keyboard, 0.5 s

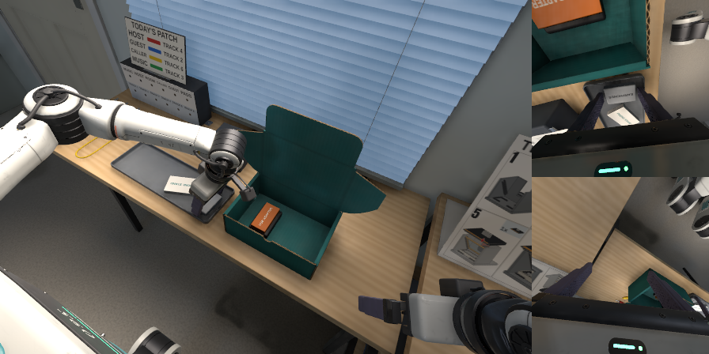R 253 475 127, 3 94 34, -100 0 9, 128. L -129 611 431, -29 94 20, -56 0 -83, 79. Base. Camera 634, 3 76 65, 100 -4 0

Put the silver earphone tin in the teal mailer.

L> f1 x4
